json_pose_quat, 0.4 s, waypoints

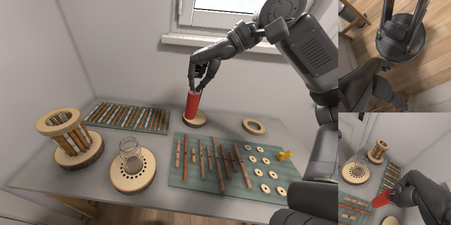R 422 -259 1095, 5 6 -100, 62 78 8, 0, tips 15 39 125, 16 56 126, 6 44 65, -10 41 59, -22 40 53. L 220 262 640, 16 46 -88, 38 79 48, 96, tips 15 12 123, 21 -106 124, 4 -106 125, -13 -107 122, -28 -104 102. Base. Head -24 32. Camera 158 -37 1270, 67 -35 -65, -40 -91 7
{"right": {"position": [0.422, -0.259, 1.095], "rotation": [0.012, 0.330, 0.943, 0.039], "gripper": 0.000, "thumb": [0.015, 0.039, 0.125], "index": [0.016, 0.056, 0.126], "middle": [0.006, 0.044, 0.065], "ring": [-0.010, 0.041, 0.059], "little": [-0.022, 0.040, 0.053]}, "left": {"position": [0.220, 0.262, 0.640], "rotation": [0.031, 0.207, 0.946, 0.247], "gripper": 0.096, "thumb": [0.015, 0.012, 0.123], "index": [0.021, -0.106, 0.124], "middle": [0.004, -0.106, 0.125], "ring": [-0.013, -0.107, 0.122], "little": [-0.028, -0.104, 0.102]}, "base": [0.000, 0.000, 0.000], "head": [-0.423, 0.558]}

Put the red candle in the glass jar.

{"right": {"position": [0.401, -0.094, 1.095], "rotation": [0.012, 0.308, 0.951, 0.036], "thumb": [0.016, 0.047, 0.123], "index": [0.017, 0.048, 0.124], "middle": [0.006, 0.044, 0.066], "little": [-0.021, 0.040, 0.054]}, "left": {"position": [0.220, 0.262, 0.639]}}
